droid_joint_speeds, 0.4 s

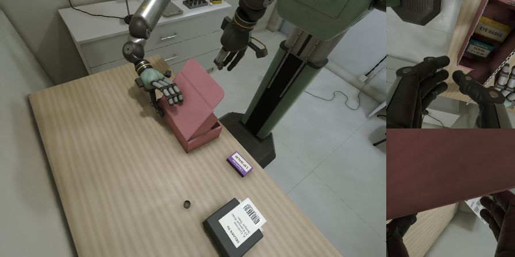R joints 74 36 -106 62 -17 54 35, 638 -94 111, -1 91 -42, -28 40 87, 90, tips 0 -55 145, 23 53 147, 0 53 147, -23 54 147. L joints 117 15 -110 108 -56 23 15, 454 -40 257, -6 -22 -97, 99 12 -8, 5, tips 0 12 145, 23 -11 147, 0 -10 147, -23 -11 147. Torso joints 773. Base. Camera 880 279 625, -41 -39 -82, -78 62 10

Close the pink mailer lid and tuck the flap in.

[0.00, 0.00, 0.00, 0.00, 0.00, 0.00, 0.00, 0.28, 0.000, 0.000, 0.000, 0.000, 0.000, 0.000, 0.000, 0.000, 0.000, 0.000, 0.000, 0.000, 0.09, -0.65, -0.21, -0.73, -0.24, 0.64, -0.65, 0.97, 0.000, 0.000, 0.000, 0.000, 0.000, 0.000, 0.000, 0.000, 0.000, 0.000, 0.000, 0.000, 0.000, 0.000, 0.000, 0.000]
